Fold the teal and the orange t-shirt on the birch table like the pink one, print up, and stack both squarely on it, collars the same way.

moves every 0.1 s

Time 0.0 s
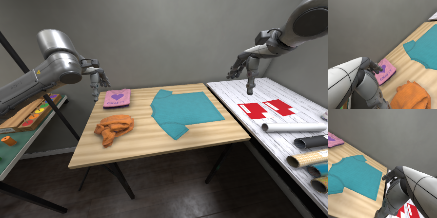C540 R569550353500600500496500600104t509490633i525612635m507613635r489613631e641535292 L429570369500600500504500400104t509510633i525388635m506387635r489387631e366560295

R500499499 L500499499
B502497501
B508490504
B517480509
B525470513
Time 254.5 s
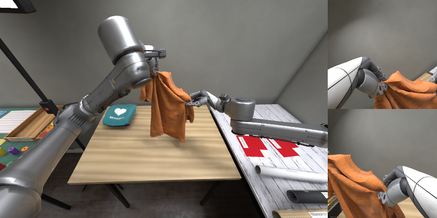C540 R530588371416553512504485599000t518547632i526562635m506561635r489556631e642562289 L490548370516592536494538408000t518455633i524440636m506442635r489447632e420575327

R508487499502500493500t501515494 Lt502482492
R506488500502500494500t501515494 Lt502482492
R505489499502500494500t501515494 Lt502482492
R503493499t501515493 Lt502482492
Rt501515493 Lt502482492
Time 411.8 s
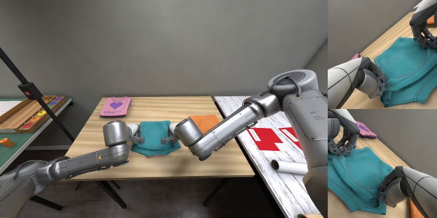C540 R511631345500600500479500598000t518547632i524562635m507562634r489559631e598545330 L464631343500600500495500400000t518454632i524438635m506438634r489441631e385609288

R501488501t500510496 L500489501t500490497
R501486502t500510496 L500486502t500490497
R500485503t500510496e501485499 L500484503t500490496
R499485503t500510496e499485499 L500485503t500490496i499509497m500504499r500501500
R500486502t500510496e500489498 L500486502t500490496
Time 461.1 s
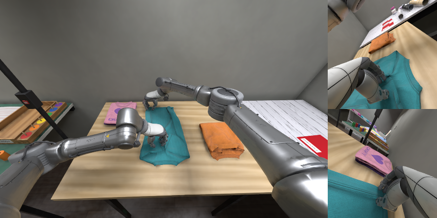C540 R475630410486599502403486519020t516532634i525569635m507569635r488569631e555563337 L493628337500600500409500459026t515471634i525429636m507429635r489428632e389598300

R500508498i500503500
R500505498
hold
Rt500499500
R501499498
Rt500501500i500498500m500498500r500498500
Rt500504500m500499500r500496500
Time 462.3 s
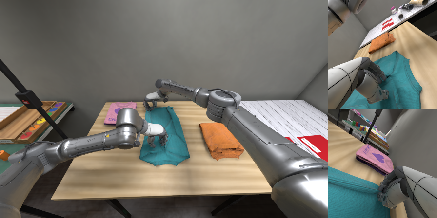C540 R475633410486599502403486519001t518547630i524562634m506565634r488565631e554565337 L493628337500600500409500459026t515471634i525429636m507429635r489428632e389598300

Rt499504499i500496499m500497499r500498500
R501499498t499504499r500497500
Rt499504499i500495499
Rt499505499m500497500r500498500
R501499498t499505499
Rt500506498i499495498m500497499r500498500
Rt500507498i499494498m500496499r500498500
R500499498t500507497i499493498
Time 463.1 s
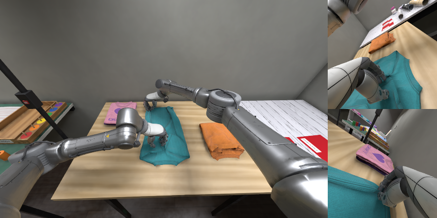C540 R475633410486599502403486519000t518548631i525562634m507562634r488560631e554566337 L493628337500600500409500459026t515471634i525429636m507429635r489428632e389598300

Rt500507498r500499500
R501499498t500507497r500499500
Rt500508497m500497499r500499500
Rt500508497i499492497r500499500
Rt500508497
Rt500508497
Rt500508497
Rt500508497
Rt500508497
R502496498t500508497
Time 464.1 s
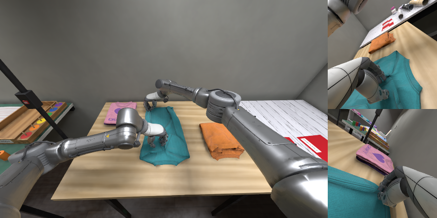C540 R475633410486599502403486519000t518547631i525562634m507560634r489558631e554566337 L493628337500600500409500459026t515471634i525429636m507429635r489428632e389598300

R504493498t500508497
R505491498t500508497
R505490498t500508497
R504490498t500508497e502493500
R504491499t500508497
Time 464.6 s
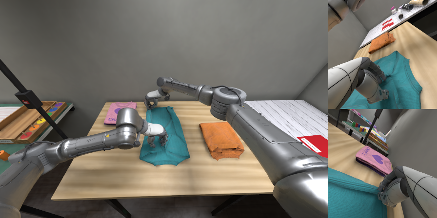C540 R477629410486599502403486519000t518547632i525562634m507560634r489558631e558563337 L493628337500600500409500459026t515471634i525429636m507429635r489428632e389598300

Rt500508497
Rt500508497
Rt500508497
Rt500508497
R501498498t500508497
R504497498t500508497
R506497498501500501500t500508497r500499500
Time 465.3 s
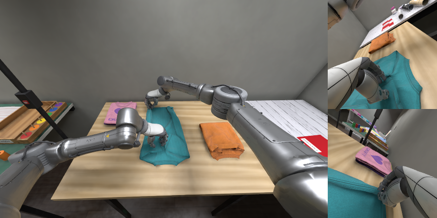C540 R478628410486599502403486519000t518548632i525562635m507560634r489558631e559562337 L493628337500600500409500459026t515471634i525429636m507429635r489428632e389598300

R508497498501499501500t500508497
R509497498500499501500t500508497
R510498498500499501500t500508497
R511499499500499501500t500508497
R511501499500499502500t500508497
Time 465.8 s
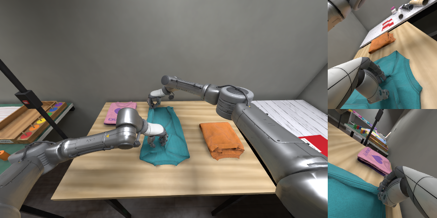C540 R482627411485599503403484517000t518548632i525562635m507560634r489557631e563562337 L493628337500600500409500459026t515471634i525429636m507429635r489428632e389598300

R510502499500499503500t500508497
R509504498501499503500t500508497
R508505498t500508497
R507505499500500502500t500508497
R505504499500499502500t500508497
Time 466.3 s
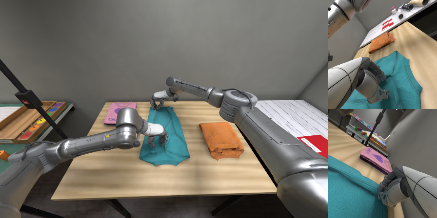C540 R486630411480598503403480516000t518548632i525562635m507560634r489557631e567566336 L493628337500600500409500459026t515471634i525429636m507429635r489428632e389598300

R504502498t500508497
R504500498t500507497
R505499498t499503499i499495499m500499500r500502500
R505499498t499495501i500499500m500502501r500505500
R505498499t498488502i500505500m500507501r500509500
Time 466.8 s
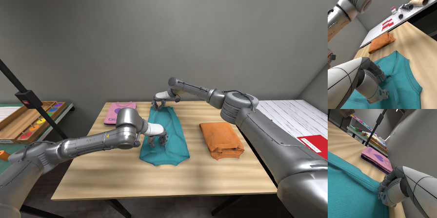C540 R489631411479598503403479515000t518546632i525561635m507560634r489560631e569567336 L493628337500600500409500459026t515471634i525429636m507429635r489428632e389598301

R505498499t498490502i500503500m500504501r500505500
R505499498t498491502i500505501m500505501r500506500
R506498498t499493501i500505501m500505501r500505500
R510494498500501498500m500504500e504493501
R513489497500502497500t500498500e510487501
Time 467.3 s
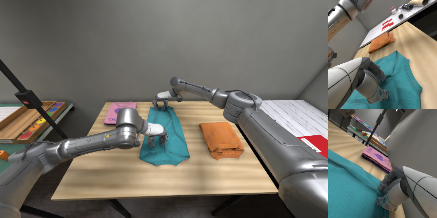C540 R492630411481598503403480515021t515532634i525569636m507569636r488569631e572566336 L493628337500600500409500459026t515471634i525429636m507429635r489428632e389598300

R514485496499504497500
R514483494499506497500t500499500m500501500r500501500
R514480491499507497500
R514478488499508497500i500501500r500501500
R514476485499510496500
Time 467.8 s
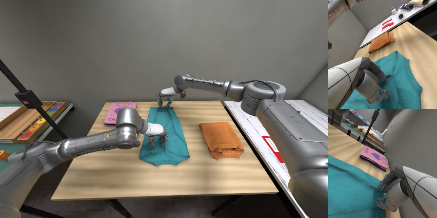C540 R500621407487599503405486527023t515531634i525570636m507570635r488571631e585554335 L493628337500600500409500459026t515471634i525429636m507429635r489428632e389598300

R516478482499511496500m500501500
R518482480499511497500e522463491
R520487478498512497500e520466490
R522490478498513497500e521473488
R523493477498513498500t500499500r500501500e521478487
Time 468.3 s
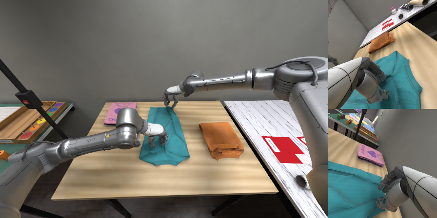C540 R510612397494600504412493548024t515531634i525571636m507571635r488571631e598534329 L493628337500600500409500459026t515471634i525429636m507429635r489428632e389598301

R523494476498512499500
R523494476498511499500
R522495477498511498500
R520497479498510498500i500501500
R518498481498509499500
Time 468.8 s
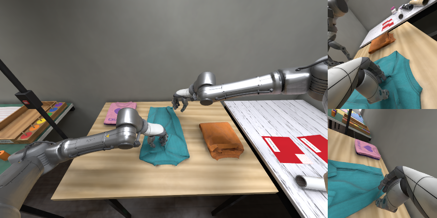C540 R523610386498600502425497566025t515530634i525571636m507571635r488572631e612530321 L493628337500600500409500459026t515471634i525429636m507429635r489428632e388598301

R517498482498508499500
R516498483499507499500
R514499485499506499500
R508500490
R502500496
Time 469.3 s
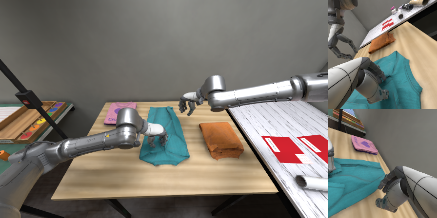C540 R531609378499600500433499574025t515530634i525572636m507571635r488572631e620531315 L493628338500600500409500459026t515471634i525429636m507429635r489428632e388598301

R500499499500500499500
hold
R499499499
hold
hold
R499500500
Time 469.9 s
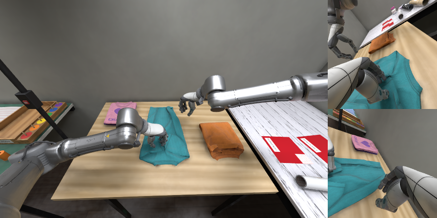C540 R531609378500600500433500574025t515530634i525572636m507571635r488572631e620531315 L493628337500600500409500459026t515471634i525429636m507429635r489428632e389598301

R498500500
hold
hold
hold
R497501496500502500500 L497495500500497500500
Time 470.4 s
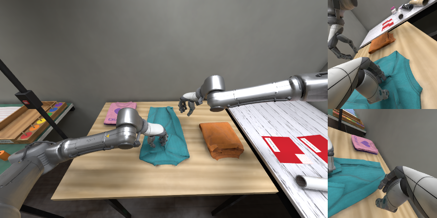C540 R530610378500600500433500574025t515530634i525572636m507571635r488572631e620531315 L493628337500600500409500459026t515471634i525429636m507429635r489428632e389598301

R494502492501504500500 L494491502500494500500
R493503491501506501500 L493489503500492500500
R492503491501506501500 L492489502500491500500
R491504489502506501500 L491489503500490500500
R491503489502507500500e498510504 L491489504500490500500
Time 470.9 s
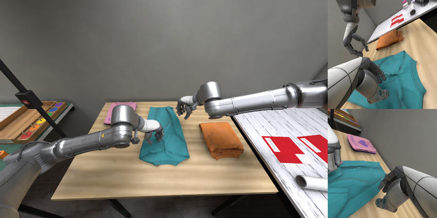C540 R526612373499600503442497581025t515530634i525572636m507571635r488572631e620537316 L488622340500600500417500444026t515471634i525429636m507429635r489428632e387597300

R490505488502508500500e495510506 L490489504500489500500
R489506487502509501500 L488491504501488500500
R488506485501509501500 L487493505501487500500
R488505485502509501500 L487495506501486500500
R487506485502510501500 L486496506502486499500
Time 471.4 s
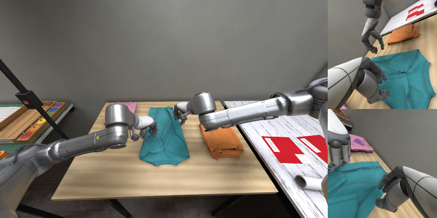C540 R520615366498600506457493590025t515530634i525572636m507571635r488572631e617544319 L482619343501600501433501426026t515471634i525429636m507429635r489428632e385598298

R486506484502510500500 L486496506502486499500
R486506484502510500500 L486497506502486499500
R487506485502510501500 L486498506502486499500
R488506486502509501500 L486498506502486500500
R489505486502508500500 L488497505502487500500
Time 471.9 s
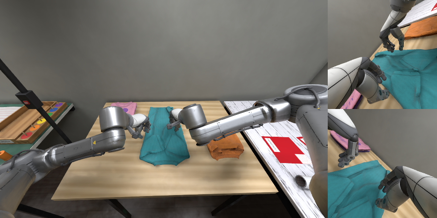C540 R513619359498599510475489596025t515530634i525572636m507571635r488572631e610553324 L474618347502600505455505411026t515471634i525429636m507429635r489428632e384601294

R490505487502508500500e482510510 L489498505502489500500
R490505488501507500500 L489499505501490500500
R491504490501506500500 L490499504501490499500
R492504490501506501500 L491498503502491499500
R494503491501506501500 L492498503502492500500
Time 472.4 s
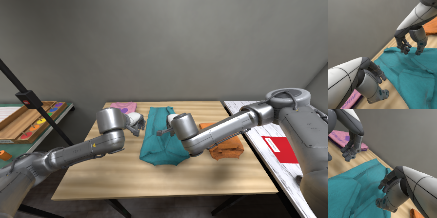C540 R509622353498599513488487598025t515530634i525572636m507571635r488572631e601559328 L468617350502600508473509404026t515471634i525429636m507429635r489428632e384603292

R494502492501505500500 L493499503501493500500
R496501495
L499500500
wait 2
R501499499
hold
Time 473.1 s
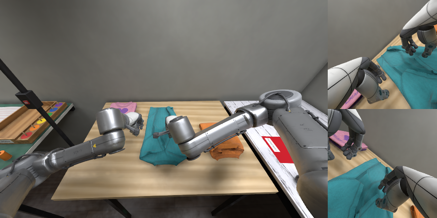C540 R507622352499599513491486599025t515530634i525572636m507571635r488572631e598561330 L467617351502600509477509403026t515471634i525429636m507429635r489428632e384604292

hold
R501500499 L500499500
hold
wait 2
B496500500
B483500500
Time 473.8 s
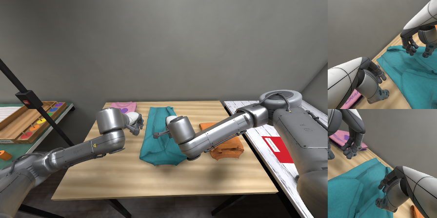C540 R507622352499599513491487599025t515530634i525572636m507571635r488572631e598561329 L467617351502600509477509403026t515471634i525429636m507429635r489428632e384604291

R501498498 B469501500
B463501500
B467501500
B480500500
hold
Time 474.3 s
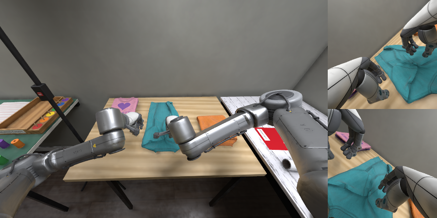C539 R508621353499599514491486599025t515530634i525572636m507571635r488572631e598561331 L467616351502600510477510403026t515471634i525429636m507429635r489428632e384604293

hold
hold
hold
hold
hold
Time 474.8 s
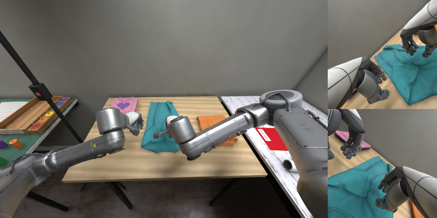C540 R508622352499599514491486599025t515530634i525572636m507571635r488572631e598561330 L467617351502600509477509403026t515471634i525429636m507429635r489428632e384604292

hold
hold
hold
hold
R500502497500501500500
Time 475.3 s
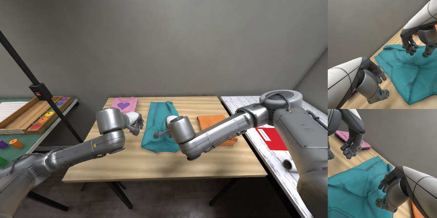C540 R508622352499599513491486599025t515530634i525572636m507571635r488572631e598561330 L467617351502600509477509403026t515471634i525429636m507429635r489428632e384604292

R501505496501502500500
R501507496501502500500
R501509496501502500500
R500511496501503500500
R500511497501503500500
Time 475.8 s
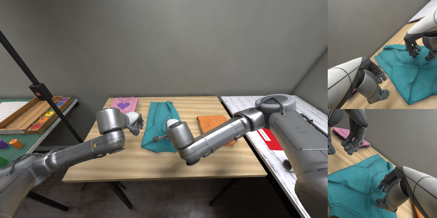C540 R508627350499599515495485599025t515530634i525572636m507571635r488572631e596566329 L467617351502600509477509403026t515471634i525429636m507429635r489428632e384604292

R501511498
R500510499
R500508499
R500506499e499502500
R501503499e499500500
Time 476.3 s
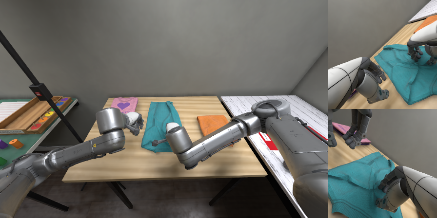C540 R508632350499599515496485599025t515530634i525572636m507571635r488572631e596570329 L467617351502600509477509403026t515471634i525429636m507429635r489428632e384604292

Re500499500
hold
R500500499
hold
Rt500499500
hold
Rt500503499i500497499m500499499r500496500
Rt501509498i499494498m500497499r500493500
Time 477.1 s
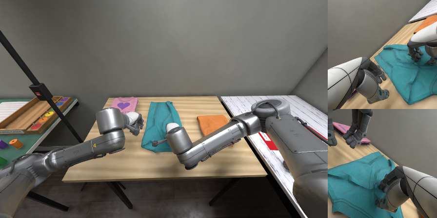C540 R508633350499599515496485599024t515531634i525571635m507571635r488571631e596570329 L467617351502600509477509403026t515471634i525429636m507429635r489428632e384604292

R500500500t501515496i499491498m500496499
Rt501515496i499492498m500496499
Rt500510497
Rt499505498i500497499m500497499r500498500
R501499500t499504499i500497500
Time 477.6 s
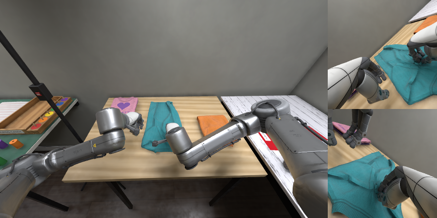C540 R508633350499599515496485599002t518546630i524562633m507566634r488565631e596570329 L467617351502600509477509403026t515471634i525429636m507429635r489428632e384604292

Rt499504499m500497500r500498500
Rt499505499i500496499r500498500
R500500500t499506499i500495499m499497500r500498500
Rt500506498r500498500
Rt500507498i499494498m500496499r500498500
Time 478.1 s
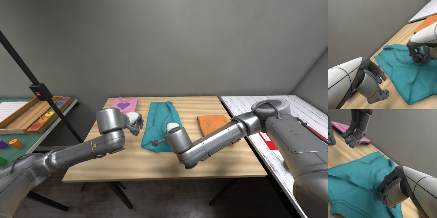C540 R508633351499599515496485599000t518546631i525562634m506564634r488562631e596570329 L467617351502600509477509403026t515471634i525429636m507429635r489428632e384604292

R500499500t500508497i499493498r500498500
Rt500508497r500498500
Rt500508497m500497499
Rt500509497i499493497r500499500
Rt500509497m500497499r500499500
Rt500509497
Rt500509497i498492498m500496499
Rt500509497
Rt500509497r500499500
Rt500510496i499491497m499496499
Rt500511496r500498500
Rt500511496
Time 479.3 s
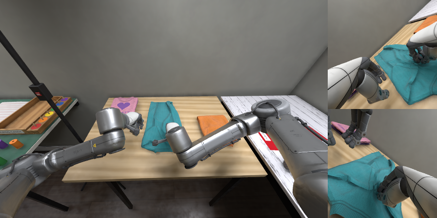C540 R508633351499599515496485599000t518545632i525561635m506561635r489557632e596570329 L467617351502600509477509403026t515471634i525429636m507429635r489428632e384604292

R501497499t501511496m500496498
R502493499500499500500t501511496i499491497
R503490498500498500500t501511496
R504489498500498500500t501511496
R504489499499498500500t501512496
